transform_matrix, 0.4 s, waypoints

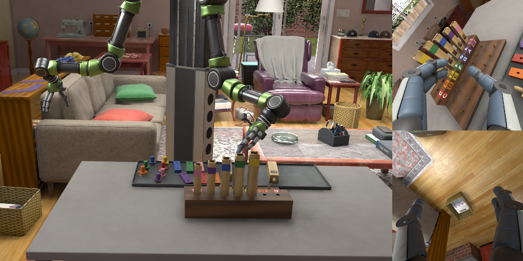R 274 -599 115, 0 0 -100, 100 0 0, 126, tips 0 -75 146, 12 74 147, -12 74 147. L 415 572 180, 93 -2 -36, -27 -69 -67, 38, tips 0 28 146, 12 -27 146, -12 -27 146. Base. Camera 1790 1198 722, -81 -49 -31, -53 85 3
right matrix: 0.000 1.000 -0.002 0.274 1.000 0.000 0.001 -0.599 0.001 -0.002 -1.000 0.115; gripper: 0.126; thumb: 0.000 -0.075 0.146; index: 0.012 0.074 0.147; middle: -0.012 0.074 0.147
left matrix: 0.231 -0.270 0.935 0.415 -0.726 -0.688 -0.019 0.572 0.648 -0.674 -0.355 0.180; gripper: 0.038; thumb: 0.000 0.028 0.146; index: 0.012 -0.027 0.146; middle: -0.012 -0.027 0.146
base: 0.000 0.000 0.000

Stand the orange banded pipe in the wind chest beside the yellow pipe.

right matrix: 0.000 1.000 -0.001 0.274 1.000 0.000 0.001 -0.599 0.001 -0.001 -1.000 0.115
left matrix: -0.134 -0.701 0.700 0.353 -0.947 -0.116 -0.298 0.518 0.290 -0.703 -0.649 0.150; index: 0.012 -0.026 0.146
